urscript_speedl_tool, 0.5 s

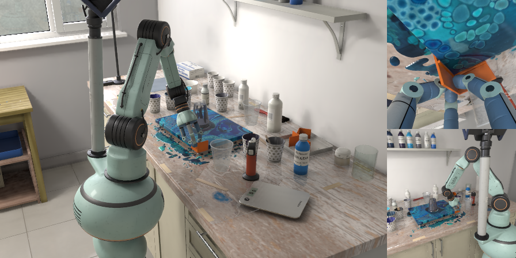R -13 829 1686, 32 83 -46, 82 -48 -31, 0, tips 0 -6 145, 8 5 146, -6 3 146. Base. Camera 1800, -1 41 91, 100 2 0

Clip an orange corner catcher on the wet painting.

speedl(in_tool([0.003, -0.004, 0.010, 0.00, 0.00, 0.00]), a=5)
rq_move(211)
set_thumb([0.000, 0.000, 0.000])
set_index([0.000, 0.000, 0.000])
set_middle([0.000, 0.000, 0.000])
set_base([0.000, 0.000, 0.000])
